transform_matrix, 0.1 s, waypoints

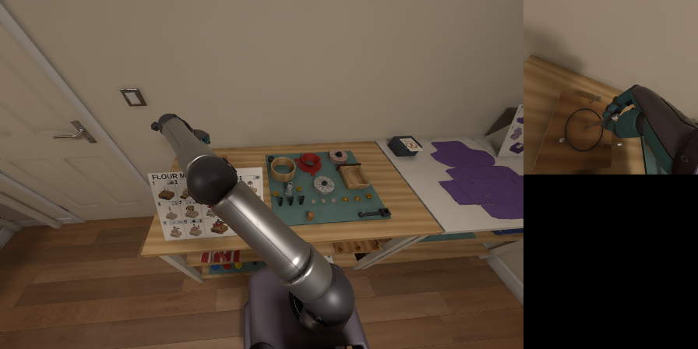R 654 388 204, 0 0 -100, 95 -33 0, 2, tips 15 41 125, 24 55 126, 6 60 126, -10 40 66, -22 39 59. Base. Camera 20 150 748, 65 -5 -76, -8 -100 0
matrix: 0.327 0.945 0.000 0.654 0.945 -0.327 -0.003 0.388 -0.003 0.001 -1.000 0.204; gripper: 0.002; thumb: 0.015 0.041 0.125; index: 0.024 0.055 0.126; middle: 0.006 0.060 0.126; ring: -0.010 0.040 0.066; little: -0.022 0.039 0.059
base: 0.000 0.000 0.000

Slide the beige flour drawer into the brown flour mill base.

matrix: 0.321 0.947 0.003 0.654 0.947 -0.321 -0.001 0.389 0.000 0.004 -1.000 0.203; gripper: 0.000; thumb: 0.018 0.064 0.114; index: 0.021 0.042 0.121; middle: 0.005 0.047 0.120; ring: -0.010 0.040 0.063; little: -0.021 0.039 0.057
base: 0.000 0.001 0.000
